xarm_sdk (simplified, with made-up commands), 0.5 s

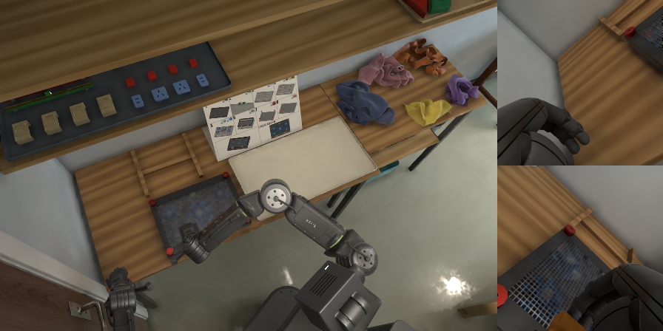R 556 44 98, 0 0 -100, 91 -42 0, 11, tips 12 26 104, 20 50 105, 5 50 105, -8 35 47, -18 35 42. L 599 280 125, 0 0 -100, -97 26 0, 38, tips 13 -14 104, 20 -64 105, 5 -65 105, -8 -34 56, -18 -33 50. Base. Camera 192 220 1362, 27 -38 -88, -77 -64 4
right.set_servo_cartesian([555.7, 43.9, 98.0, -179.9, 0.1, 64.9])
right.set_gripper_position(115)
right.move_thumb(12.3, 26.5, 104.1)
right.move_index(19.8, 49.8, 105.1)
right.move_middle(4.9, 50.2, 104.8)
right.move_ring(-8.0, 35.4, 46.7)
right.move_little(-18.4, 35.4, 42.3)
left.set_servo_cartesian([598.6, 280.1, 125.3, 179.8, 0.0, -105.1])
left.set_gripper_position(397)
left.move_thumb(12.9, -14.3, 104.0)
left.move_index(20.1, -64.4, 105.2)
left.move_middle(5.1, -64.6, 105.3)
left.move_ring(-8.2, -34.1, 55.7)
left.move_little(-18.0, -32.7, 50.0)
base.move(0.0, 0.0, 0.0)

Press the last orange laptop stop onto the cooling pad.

right.set_servo_cartesian([557.3, 44.4, 67.8, -180.2, -0.1, 64.5])
right.set_gripper_position(0)
right.move_thumb(14.4, 44.9, 97.5)
right.move_index(18.1, 40.0, 101.3)
right.move_middle(4.5, 41.6, 101.0)
right.move_ring(-8.1, 35.0, 46.9)
right.move_little(-18.1, 35.4, 42.2)
left.set_servo_cartesian([598.5, 280.7, 125.1, 179.8, 0.0, -105.1])
left.set_gripper_position(393)
left.move_thumb(13.0, -14.6, 104.1)
left.move_index(20.0, -65.1, 105.1)
left.move_middle(5.2, -65.3, 105.3)
left.move_little(-17.4, -32.6, 49.5)
base.move(-0.1, 0.0, 0.0)
